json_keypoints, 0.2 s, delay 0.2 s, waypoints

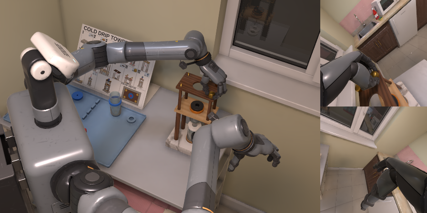R 542 -224 1338, 0 0 -100, 100 0 0, 96, tips 17 -13 122, 29 106 123, 6 107 125, -18 107 121. L 677 209 1159, 0 2 -100, -62 79 2, 16, tips 17 -31 123, 25 -64 124, 6 -63 124, -13 -41 58. Base. Camera -14 -780 2315, 30 62 -72, 91 -40 3
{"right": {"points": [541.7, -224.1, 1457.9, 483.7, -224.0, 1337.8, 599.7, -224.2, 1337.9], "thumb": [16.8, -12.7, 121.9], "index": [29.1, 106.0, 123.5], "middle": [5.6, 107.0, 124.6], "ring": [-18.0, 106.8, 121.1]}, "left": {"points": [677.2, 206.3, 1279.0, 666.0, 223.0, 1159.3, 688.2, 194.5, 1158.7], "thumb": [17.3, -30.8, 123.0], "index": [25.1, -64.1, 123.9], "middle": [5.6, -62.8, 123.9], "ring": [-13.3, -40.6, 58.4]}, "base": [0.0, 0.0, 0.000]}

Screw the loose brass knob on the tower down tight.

{"right": {"points": [542.1, -224.2, 1457.5, 484.1, -224.1, 1337.5, 600.1, -224.2, 1337.5]}, "left": {"points": [678.5, 207.3, 1280.4, 680.4, 219.7, 1160.5, 678.1, 197.3, 1160.2], "thumb": [16.8, -39.6, 120.7], "index": [25.1, -58.9, 122.9], "middle": [5.6, -58.0, 122.1], "ring": [-13.3, -41.8, 57.2]}, "base": [0.0, 0.2, 0.000]}
